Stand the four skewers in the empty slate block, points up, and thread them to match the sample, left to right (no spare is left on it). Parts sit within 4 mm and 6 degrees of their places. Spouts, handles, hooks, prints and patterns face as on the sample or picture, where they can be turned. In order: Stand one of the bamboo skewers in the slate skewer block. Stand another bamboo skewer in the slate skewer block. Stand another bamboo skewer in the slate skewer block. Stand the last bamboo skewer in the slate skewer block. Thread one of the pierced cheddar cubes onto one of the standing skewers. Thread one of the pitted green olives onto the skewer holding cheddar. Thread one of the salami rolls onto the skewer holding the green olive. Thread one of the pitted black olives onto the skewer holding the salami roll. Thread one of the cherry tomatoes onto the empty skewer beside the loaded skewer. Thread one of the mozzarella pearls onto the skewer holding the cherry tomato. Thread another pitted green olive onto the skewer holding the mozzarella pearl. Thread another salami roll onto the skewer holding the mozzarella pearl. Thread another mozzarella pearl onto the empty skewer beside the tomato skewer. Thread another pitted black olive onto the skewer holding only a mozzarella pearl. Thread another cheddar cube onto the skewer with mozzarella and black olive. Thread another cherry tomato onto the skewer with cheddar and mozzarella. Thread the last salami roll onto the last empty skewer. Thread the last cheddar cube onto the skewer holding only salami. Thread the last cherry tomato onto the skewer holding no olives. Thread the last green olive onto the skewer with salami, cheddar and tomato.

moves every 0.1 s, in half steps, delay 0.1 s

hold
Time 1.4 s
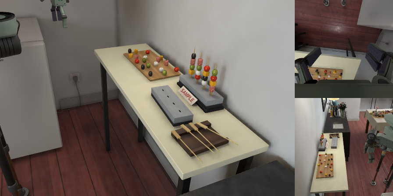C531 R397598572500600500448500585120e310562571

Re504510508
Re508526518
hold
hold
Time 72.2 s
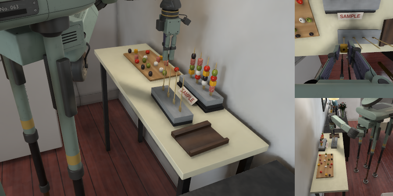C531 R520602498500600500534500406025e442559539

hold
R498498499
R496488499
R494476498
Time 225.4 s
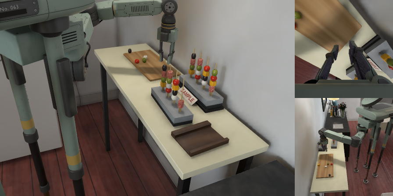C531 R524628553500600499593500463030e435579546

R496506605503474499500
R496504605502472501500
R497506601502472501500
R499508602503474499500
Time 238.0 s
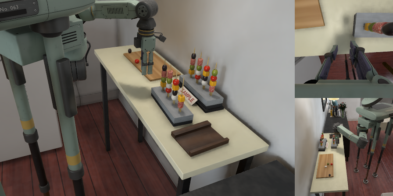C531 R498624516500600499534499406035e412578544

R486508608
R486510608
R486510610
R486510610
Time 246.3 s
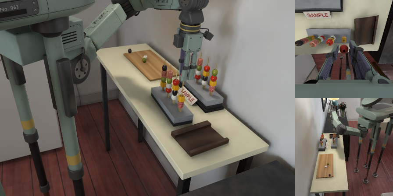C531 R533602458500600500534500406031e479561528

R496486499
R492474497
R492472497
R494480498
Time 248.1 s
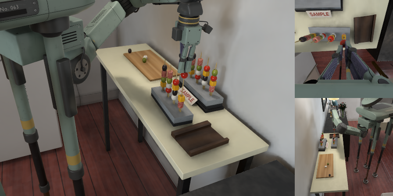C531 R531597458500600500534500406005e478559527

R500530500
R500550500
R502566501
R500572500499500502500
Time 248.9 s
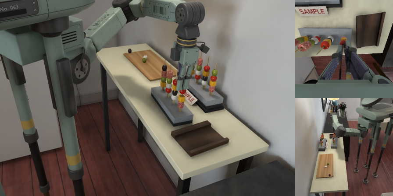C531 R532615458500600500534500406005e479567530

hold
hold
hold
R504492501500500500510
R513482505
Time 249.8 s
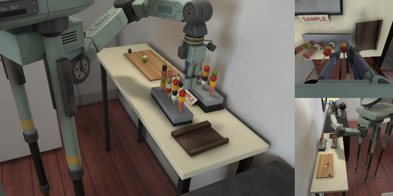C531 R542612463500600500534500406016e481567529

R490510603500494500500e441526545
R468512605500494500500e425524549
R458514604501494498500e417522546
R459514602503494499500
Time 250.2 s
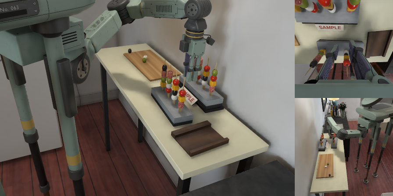C531 R539615485500600500538500408033e466573539

R459516600502492501500
R460516598e414492520
R459516600499494502500e414488514
R458514604500492500500
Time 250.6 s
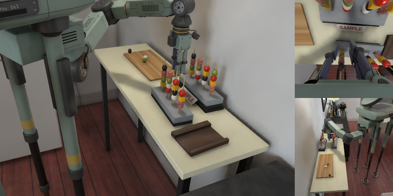C531 R530618506500600500542500409033e447573544

R460514605500492500500
R461514601502494501500
R460514598502494501500
R459514600502494501500
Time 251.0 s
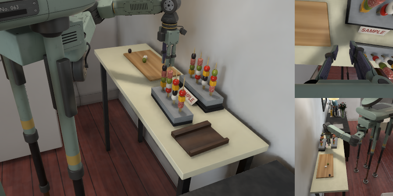C531 R521621529500600500547500412033e432577546

R459516602500494500500e446492495
R459516602502494501500e451486493
R459514600502494501500e463498495
R462514599500494500500e467514498
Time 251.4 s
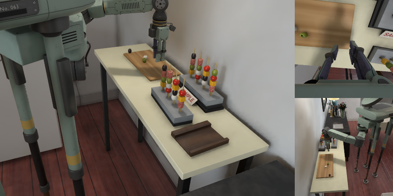C531 R512624550500600500551500414033e422577545

R459516600500492500500
R459518600502492501500
R463524597502494501500
R467530584503496499500
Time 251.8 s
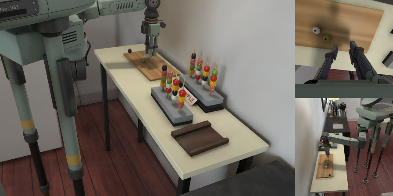C531 R503628572500600499556500417033e418581545

R478530554
R488526528502498501500
R499516508
R501506503
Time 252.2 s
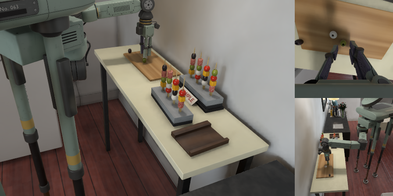C531 R498634583500600500557500418033e417583546

hold
R500502500
hold
hold
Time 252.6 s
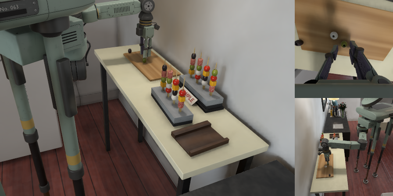C531 R499635583500600500557500418033e417584546

hold
R500508500
R502518501
R502528501
R500532500
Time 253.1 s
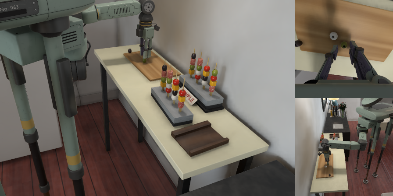C531 R499637583500600500557500418033e417585546

R500528500
R500518500
hold
hold
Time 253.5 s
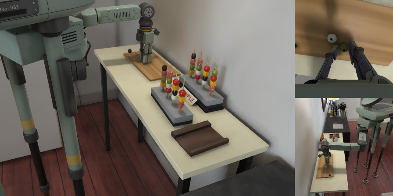C531 R499643583500600500557500418033e416587546

R500500500500500500487
hold
hold
hold
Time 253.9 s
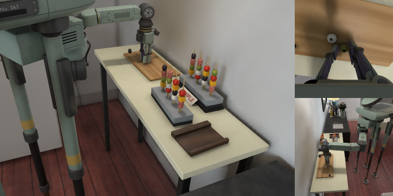C531 R499643583500600500557500418026e416587546

hold
hold
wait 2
R500486500
R501466498
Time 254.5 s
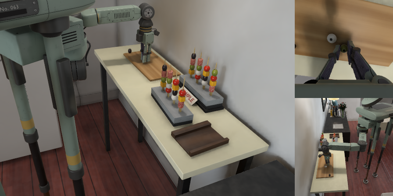C531 R499642583500600500557500418020e417587546

R503438492
R503414486
R504400478500502500500
R506398470
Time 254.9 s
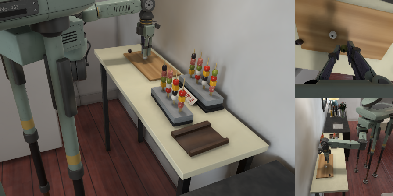C531 R499628581500600500557500418020e417578545

R510398461500504500500
R513406452
R516416438500504500500
R518426426498504499500
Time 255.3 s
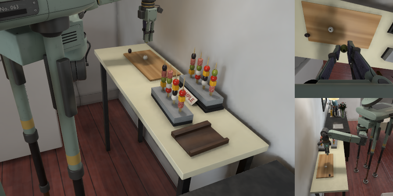C531 R502606571500600501555501417020e419567542

R521440414497506501500
R524454404499506502500
R526470399500506500500e515480493
R525482396498506499500
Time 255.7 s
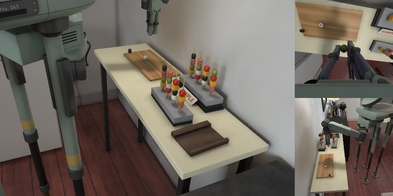C531 R507594552500600501552501414020e422561539

R525492396498506499500
R526498394497506501500
R526500394497506501500
R526502394498506499500
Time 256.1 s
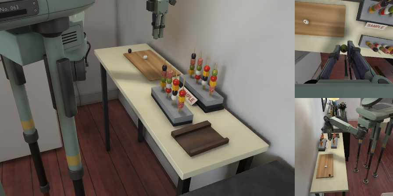C531 R512593530500600501548501412020e427557538

R526502393498506499500e543486494
R526500393498506499500e558506504
R526500393498506499500e565506502
R527500395500506500500e567494492
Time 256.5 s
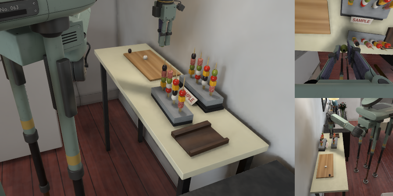C531 R518593506500600500544500410020e438556538

R527500397500506500500e577502492
R526500394498508499500e579502488
R526502394498508499500e585504482
R525500396498506499500e590504475
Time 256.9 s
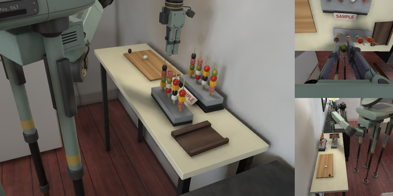C531 R524593484500600501539501408020e456555534

R524500398498506499500e586500468
R523500406e586510468
R516500431498504499500e567514473
R511500459e538506482
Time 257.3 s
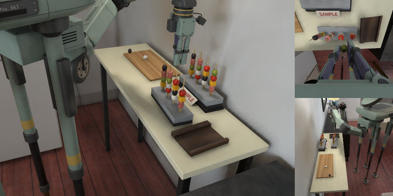C531 R529593463500600500535500406020e473556528

R504500482
R503500492500500500500
hold
R501500498
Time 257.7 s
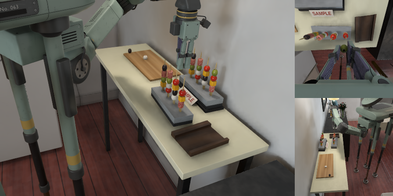C531 R530593459500600500535500406020e475556527

hold
hold
hold
R508506501
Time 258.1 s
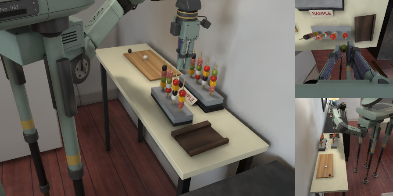C531 R530593459500600500535500406020e475556527

R515514501
R517522500
R518526498
R513526498
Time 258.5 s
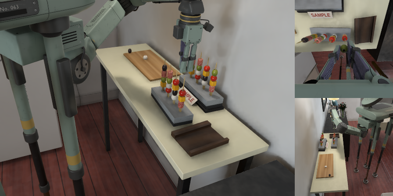C531 R533597459500600500535500406020e478558526

R504522499498502499500
R500520500
R499516502500500500507
hold
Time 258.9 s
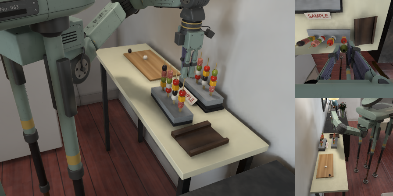C531 R534601459500600500534500406021e478560527

R500502500
hold
R500498500
R496486499
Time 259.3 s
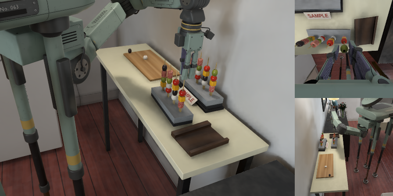C531 R534602459500600500534500406027e478560527

R493472495
R491470495
R492476497
hold
